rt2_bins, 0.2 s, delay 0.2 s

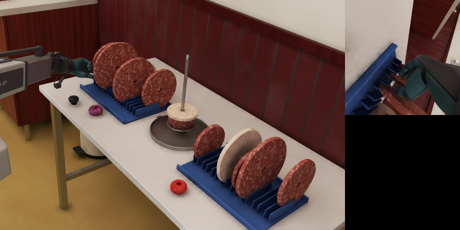R 839 202 77, 60 -69 -39, 68 70 -19, 27, tips 15 27 121, 24 69 123, 7 69 123, -8 32 78, -19 33 70. Base. Camera -418 -869 886, 76 40 -52, 51 -86 7

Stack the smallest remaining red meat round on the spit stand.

0 138 125 128 128 128 128 181 128 128 128 128 128 128 128 128 128 128 128 128 128 128 128 128 128 128
